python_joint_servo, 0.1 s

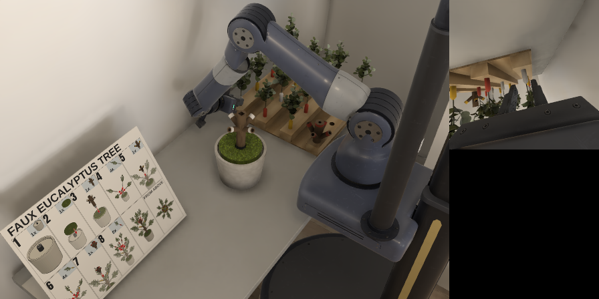R joints -10 70 75 -64 69 140, 553 -108 84, 1 -85 -52, 100 4 -4, 30. Torso joints 508. Base. Camera -218 965 1173, 43 -56 -71, -80 -60 -1
arm.servo_j([-0.166, 1.224, 1.317, -1.125, 1.209, 2.451])
arm.gripper.move(0.030)
torso.move(0.508)
base.move(0.000, 0.000, 0.000)

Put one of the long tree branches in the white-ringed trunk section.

arm.servo_j([-0.167, 1.246, 1.313, -1.158, 1.210, 2.521])
